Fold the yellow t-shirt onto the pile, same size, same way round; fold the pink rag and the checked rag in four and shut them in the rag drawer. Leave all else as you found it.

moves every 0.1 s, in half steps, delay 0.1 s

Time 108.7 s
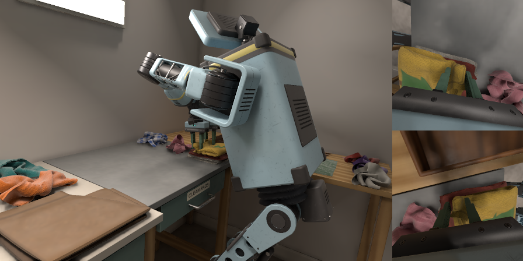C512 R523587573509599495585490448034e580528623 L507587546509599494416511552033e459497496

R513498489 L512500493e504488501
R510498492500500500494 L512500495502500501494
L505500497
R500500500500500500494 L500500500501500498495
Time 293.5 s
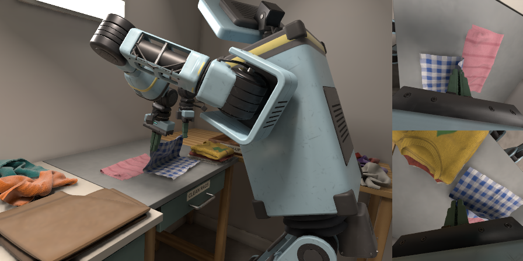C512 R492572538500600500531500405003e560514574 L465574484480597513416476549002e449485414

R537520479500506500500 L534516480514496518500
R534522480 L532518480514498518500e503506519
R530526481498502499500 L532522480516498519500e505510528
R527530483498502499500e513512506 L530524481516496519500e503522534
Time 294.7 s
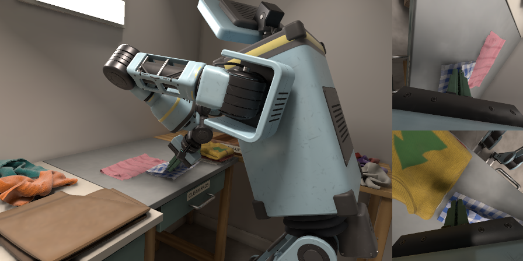C512 R507589529500600500526500403003e567522576 L481589474449578536428439533002e451500431

R505512497 L503514495e498534499
R502506499 L502506499501500502500e499516502
hold
hold
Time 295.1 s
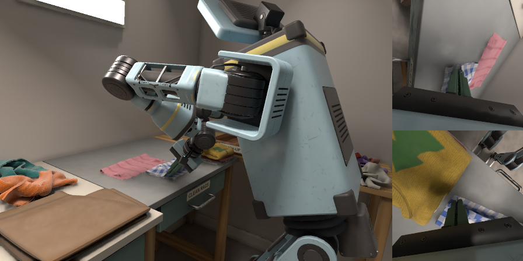C512 R508591528500600500526500403003e568524576 L482591473447576537429436531002e450508431

hold
R500488500 L498492501497500497500
R500476500 L495482505495500495500
R498468501 L492474508494502492500
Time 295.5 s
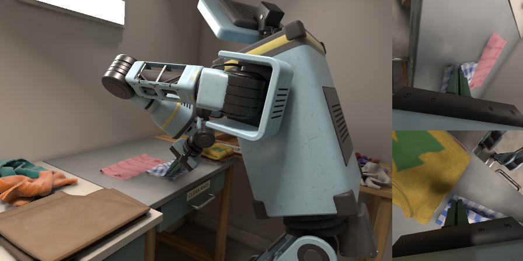C512 R508590528500600500526500404003e568523576 L482590474448578536429438532002e450507431

R495466503 L489474511492502490500
R495460503 L484472512490502489500
R495460505498498499500 L482470514490502489500
R490456506 L479468517487502486500
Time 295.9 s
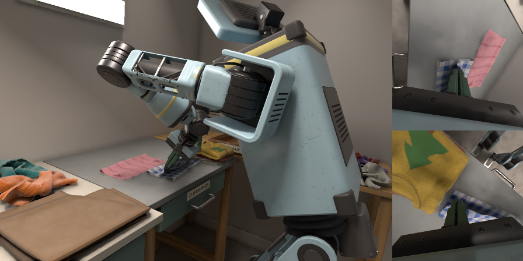C512 R507582529500600500526500404003e568520577 L479584476455583532425445537002e449499425

R487456509500498500500 L476470519486504484500
R479454515e492470498 L472470521483504479500e501454465
R470454519500496500500e488470497 L467470522480504476500
R463464523500496500500e483478493 L464474526480506474500
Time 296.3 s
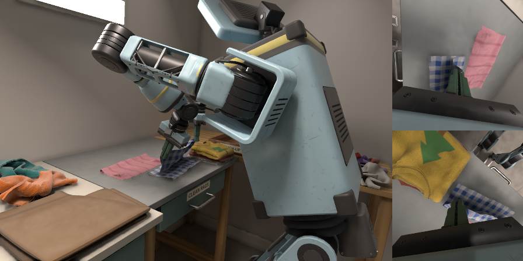C512 R503572531500600500528500404003e567515577 L473578480467592523419460544002e448490418

R457478528500496500500 L462480527480506474500
R452486531500494500500 L459484528483504479500
R452498531500494500500 L460492526486504482500
R451500535501494502500 L460496526486502482500
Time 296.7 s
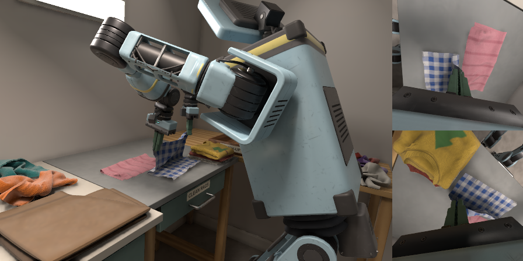C512 R494567537500600499532499405003e563512575 L465574486485598511416481551002e448487415

R451502535501494502500 L462498525488502482500
R454508533500494500500 L467502522491502487500
R457518528500494500500 L468506520494502492500
R462526525502494501500 L472512519495500495500e503512519
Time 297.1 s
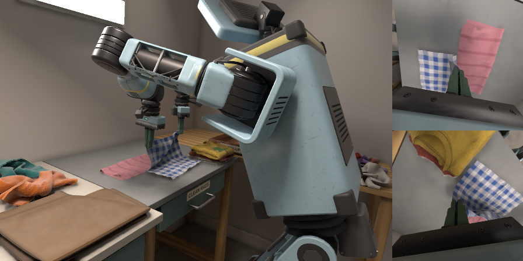C512 R484568544500600499536499407003e557513572 L457573491496600503415495553002e448491418

R467534524502494501500 L475514516495500495500
R470536521499494502500 L477514515497500497500
R474532518499494502500 L480516513499500498500
R480530513e484508490 L484516512
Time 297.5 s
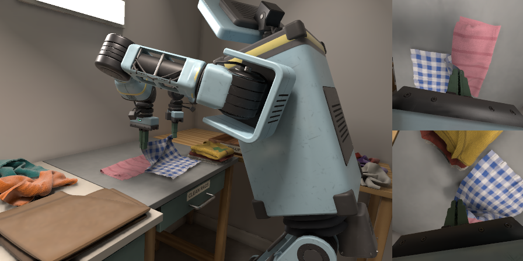C512 R477575549500600499540499409003e552516569 L452576495500600500415500553002e448495422

R483528510502496501500 L487516509
R485524508 L490514508
R490522508500498500500 L490512506
R495514505 L495506505
